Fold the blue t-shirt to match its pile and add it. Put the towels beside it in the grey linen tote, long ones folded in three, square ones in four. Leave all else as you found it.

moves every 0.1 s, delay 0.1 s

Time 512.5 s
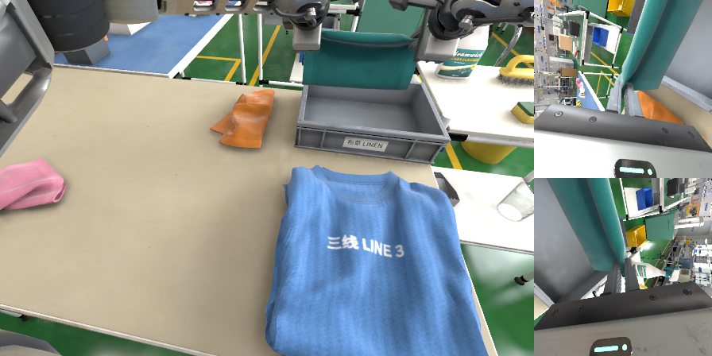C549 R579547384515554582510416553007e597506274 L526547395521554582498584445008e456512311 E512549

R520523517504500499500 L520524517504499499500
R519521516504500499500 L519522516504499499500
R513513510 L512513510
R504504503
R499499500
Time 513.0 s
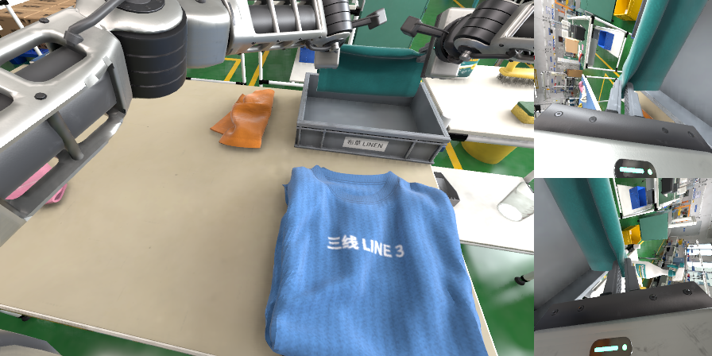C549 R588557391516550585509414550007e596513277 L535557401521550584500586449008e468521309 E512549

L499500500
hold
hold
hold
hold
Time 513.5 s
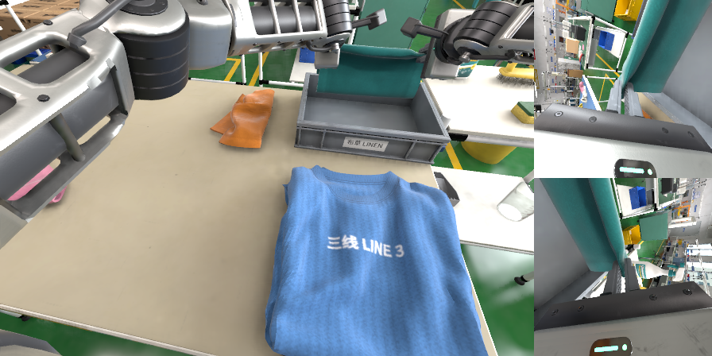C549 R588557391516550585509414549007e597513277 L535557402521549584500586450008e468521309 E512549

hold
hold
hold
hold
hold
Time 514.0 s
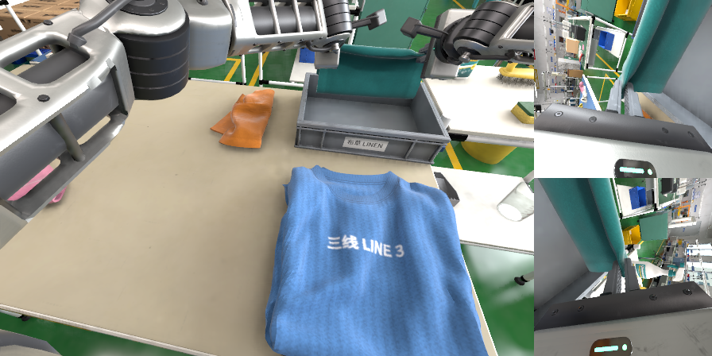C549 R588557391516550585509414549007e596513277 L535557402521549584500586450008e468521309 E512549

hold
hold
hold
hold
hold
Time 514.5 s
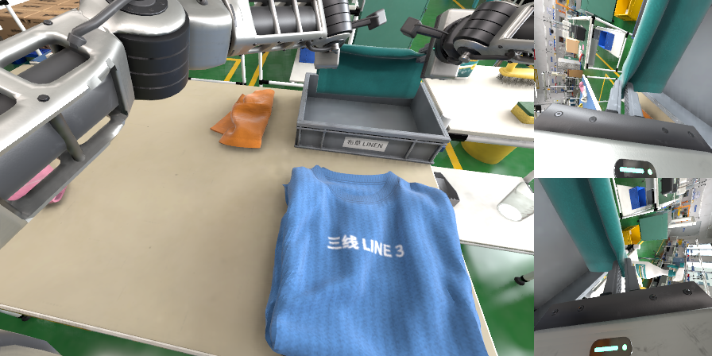C549 R588557391516550585509414549007e596513277 L535557402521549584500586449008e468521309 E512549

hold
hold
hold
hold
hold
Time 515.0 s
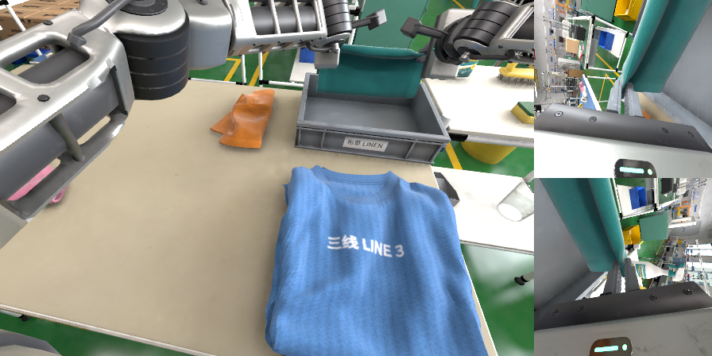C549 R588557391516550585509414549007e596513277 L535557402521549584500586450008e468521309 E512549

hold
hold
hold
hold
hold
